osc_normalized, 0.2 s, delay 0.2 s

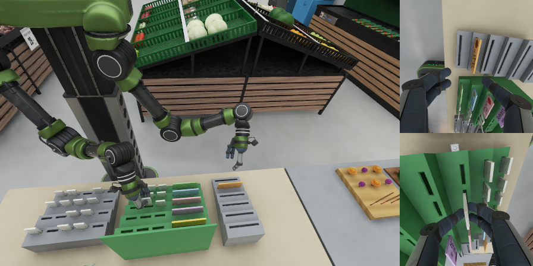R 421 294 989, 1 25 -97, -100 -2 -1, 1, tips 0 -9 145, 12 9 147, -12 9 147. L 279 681 1017, 17 -17 -97, 99 5 17, 56, tips 0 37 145, 12 -36 147, -12 -35 146. Base. Camera 763 442 1730, -68 11 -72, 10 99 5

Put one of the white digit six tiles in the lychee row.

[0.000, 0.000, 0.000, 0.000, 0.000, 0.000, 1.00, 0.000, 0.000, 0.000, 0.000, 0.000, 0.000, 0.000, 0.000, 0.000, 0.000, 0.000, 0.000, 0.000, 0.000, 0.000, 0.11, 0.000, 0.000, 0.000, 0.000, 0.000, 0.000, 0.000, 0.000, 0.000, 0.000, 0.000, 0.000]
